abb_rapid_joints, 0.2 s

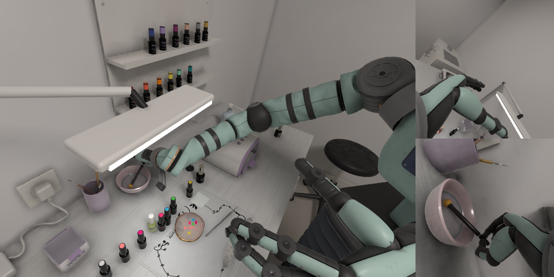R joints 46 40 -46 58 16 -80 88, 618 -453 56, 3 -57 -82, 85 -42 32, 0, tips 15 31 90, 16 46 91, 5 37 53. L joints 37 13 -26 137 20 -87 151, 467 15 442, 52 -85 8, -85 -51 12, 81, tips 13 10 103, 18 -89 104, 3 -89 105. Torso joints 269. Camera 568 114 588, -23 -77 -60, -97 22 10
T_ROB_R: MoveAbsJ [46.0,40.0,-46.3,57.9,15.7,-79.8,87.7], vmax, fine, tool0;
T_ROB_R: g_MoveTo 0.0;
T_ROB_R: Set_thumb [14.7,30.5,89.9];
T_ROB_R: Set_index [15.6,46.2,91.0];
T_ROB_R: Set_middle [5.3,37.4,53.1];
T_ROB_L: MoveAbsJ [37.4,13.3,-25.9,137.3,19.7,-86.9,151.1], vmax, fine, tool0;
T_ROB_L: g_MoveTo 80.6;
T_ROB_L: Set_thumb [12.7,10.3,103.3];
T_ROB_L: Set_index [17.8,-89.0,104.3];
T_ROB_L: Set_middle [3.4,-89.5,105.3];
Set_torso [268.5];

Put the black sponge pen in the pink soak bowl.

T_ROB_R: MoveAbsJ [45.9,39.6,-46.6,57.2,15.2,-79.2,88.0], vmax, fine, tool0;
T_ROB_R: g_MoveTo 0.2;
T_ROB_R: Set_thumb [15.2,34.0,88.4];
T_ROB_R: Set_index [16.1,42.7,89.5];
T_ROB_R: Set_middle [5.2,37.4,53.1];
